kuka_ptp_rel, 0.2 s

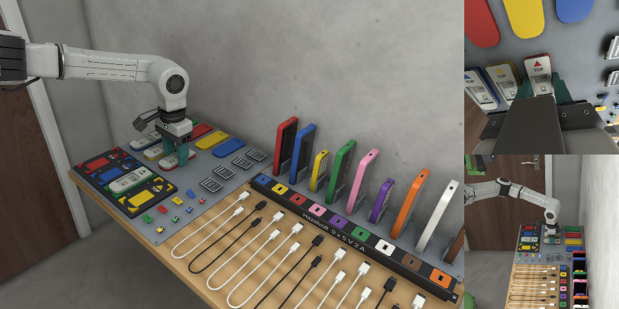R joints -64 71 101 75 -74 -75 -15, 814 187 12, 0 0 -100, 0 -100 0, 44. Torso joints 510. Base. Camera 364 -412 544, 61 54 -58, 67 -74 2

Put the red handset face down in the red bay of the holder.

PTP_REL {A1 -0.43, A2 0.73, A3 -0.44, A4 1.27, A5 -0.32, A6 -0.86, A7 -0.52}
GRIP(40.1)
